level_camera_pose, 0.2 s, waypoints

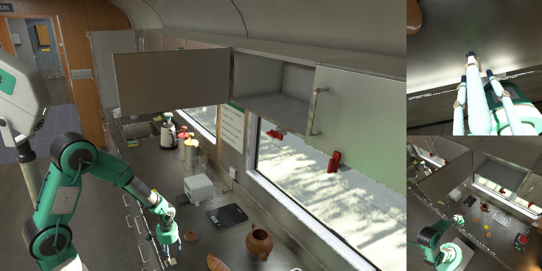R -171 1097 972, 4 100 3, 82 -1 -58, 68. Camera 2017, 0 41 91, 100 1 0
R457774493504600503582499442068

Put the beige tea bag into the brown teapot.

R458780493501600501582499443065
